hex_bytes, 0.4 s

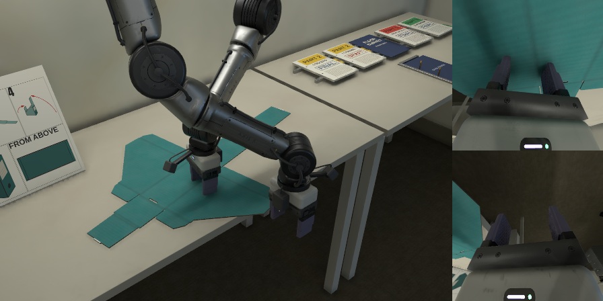R 146 721 797, 2 100 -2, 64 -3 -77, 70. L -56 766 994, 0 100 0, -48 0 88, 57. Base. Camera 781, 0 56 83, 100 0 0

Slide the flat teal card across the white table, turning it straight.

8008008008008008004167FC70A7FD8057FBA04613800800800
